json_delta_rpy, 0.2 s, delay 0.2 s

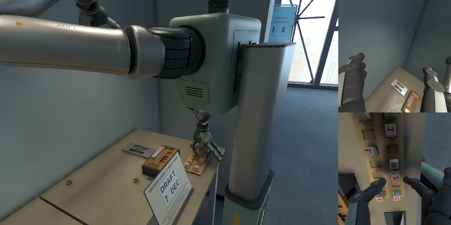R 175 -159 839, -1 0 -100, -98 -20 1, 38, tips 0 -29 145, 23 102 129, 0 27 146, -23 102 129. L 491 136 1458, 67 -60 -43, -67 -74 -1, 126, tips 0 76 145, 23 -74 147, 0 -74 147, -23 -74 147. Base. Camera -237 598 1423, 59 -71 -37, -77 -63 -3

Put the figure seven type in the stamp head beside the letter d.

{"right": {"position": {"x": -0.2, "y": 0.0, "z": -7.5}, "grip": 0.17, "thumb": {"thumb_x": 0.0, "thumb_y": 0.4, "thumb_z": 0.0}, "middle": {"middle_x": 0.0, "middle_y": 0.3, "middle_z": 0.0}}}
